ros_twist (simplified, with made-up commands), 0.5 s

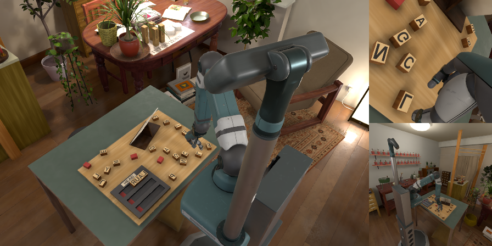R 386 -225 77, -29 -26 -92, 95 -3 -30, 28, tips 15 17 125, 15 77 125, 7 43 74. Base. Camera -179 559 1247, 45 -53 -72, -75 -66 3

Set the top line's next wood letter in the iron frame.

twist: {linear: {x: -0.042, y: -0.139, z: -0.029}, angular: {x: 0.03, y: -0.59, z: -1.04}}
gripper: {position: 0.029}
thumb: {thumb_x: 0.000, thumb_y: 0.000, thumb_z: 0.000}
index: {index_x: 0.000, index_y: 0.000, index_z: 0.000}
middle: {middle_x: 0.000, middle_y: 0.000, middle_z: 0.000}
cmd_vel: {linear: {x: 0.000, y: 0.000}, angular: {z: 0.000}}
